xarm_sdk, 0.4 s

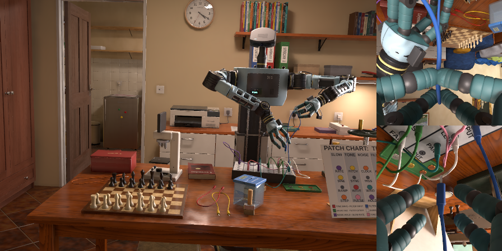R 482 40 952, 45 45 -77, -71 71 0, 29, tips 18 -23 131, 19 23 131, -19 24 131, -19 -23 131. L 479 97 1103, 20 -84 -50, 97 23 0, 0, tips 19 4 109, 19 -7 110, -19 -6 129, -19 7 129. Base. Camera 2339 -552 1319, -99 5 -15, 4 100 3
right.set_servo_cartesian([481.8, 39.8, 951.6, 179.7, 39.5, -135.2])
right.set_gripper_position(221)
right.move_thumb(18.4, -22.6, 131.2)
right.move_index(18.6, 22.6, 131.2)
right.move_middle(-18.6, 24.4, 131.3)
right.move_ring(-18.6, -23.1, 131.4)
left.set_servo_cartesian([478.9, 96.6, 1103.2, 179.9, 59.8, 103.0])
left.set_gripper_position(0)
left.move_thumb(18.6, 3.8, 109.4)
left.move_index(18.6, -6.9, 109.7)
left.move_middle(-18.6, -6.3, 129.2)
left.move_ring(-18.6, 6.9, 129.4)
base.move(0.0, 0.0, 0.0)

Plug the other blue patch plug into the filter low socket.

right.set_servo_cartesian([498.3, 56.6, 952.3, 179.7, 39.7, -135.2])
right.set_gripper_position(207)
right.move_thumb(18.4, -21.5, 131.1)
right.move_index(18.6, 21.9, 131.6)
right.move_middle(-18.6, 22.0, 131.1)
right.move_ring(-18.6, -21.7, 131.4)
left.set_servo_cartesian([478.8, 96.3, 1103.4, 179.9, 59.8, 103.0])
left.move_thumb(18.6, -9.8, 97.3)
left.move_index(18.6, 13.9, 87.7)
left.move_middle(-18.6, -2.8, 127.7)
left.move_ring(-18.6, 3.3, 128.0)
